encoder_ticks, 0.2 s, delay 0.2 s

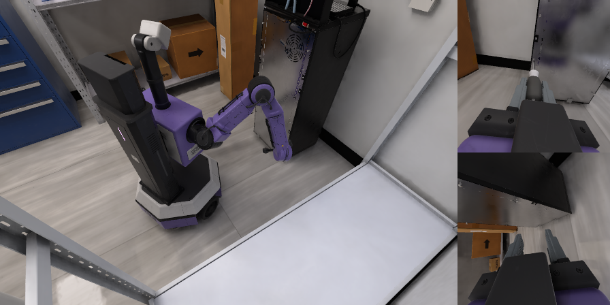R joints 145 25 -45 123 -100 76 57, 440 -445 419, 80 31 -50, -21 -64 -74, 47. L joints 43 24 82 78 -85 63 -69, 569 9 241, 92 -38 0, -38 -92 -4, 29. Torso joints 222. Base. Camera -403 -727 1312, 51 41 -76, 60 -80 -3
3699,2328,1537,3450,908,2914,2700,47,2540,2322,2984,2931,1082,2763,1257,29,222,0,0,2048

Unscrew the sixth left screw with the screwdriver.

3699,2329,1537,3450,908,2914,2699,47,2546,2320,2976,2926,1085,2767,1262,20,222,0,0,2048
